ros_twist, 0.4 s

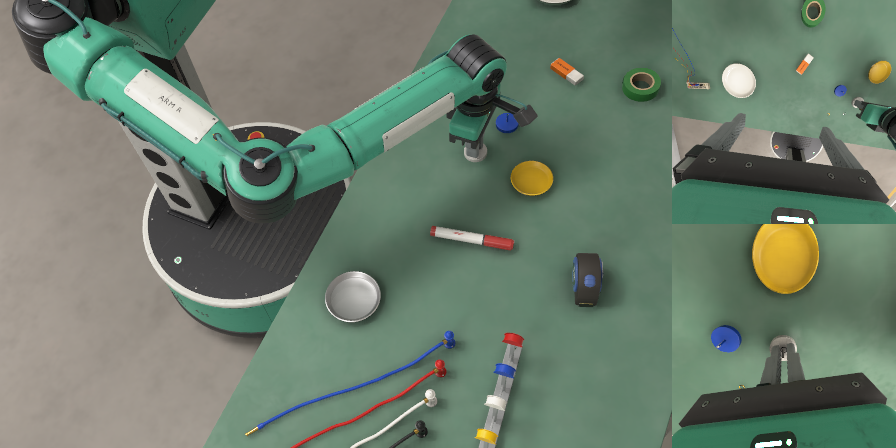R 650 -13 20, 0 0 -100, 0 -100 0, 9. L 644 259 263, 0 0 -100, 0 -100 0, 110. Camera 948 -780 1149, -34 40 -85, 88 44 -15

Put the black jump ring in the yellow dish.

right_twist: {linear: {x: 0.000, y: -0.001, z: 0.000}, angular: {x: 0.02, y: 0.00, z: 0.00}}
right_gripper: {position: 0.006}
left_twist: {linear: {x: 0.000, y: 0.000, z: 0.000}, angular: {x: 0.00, y: 0.00, z: 0.00}}
left_gripper: {position: 0.110}
